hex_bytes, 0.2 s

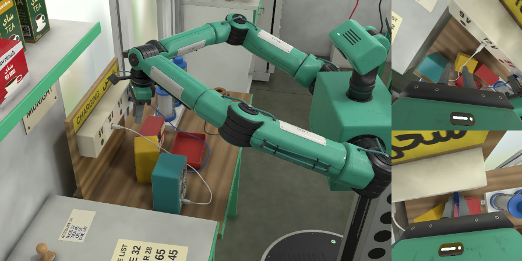R -221 903 1449, -41 91 9, 21 0 98, 13. L -184 836 1226, -16 99 -5, -30 0 95, 29. Base. Camera 1148, 0 59 81, 100 -1 0

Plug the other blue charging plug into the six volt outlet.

7FA8018038007F8800BB4800800800800800800BBC800800800
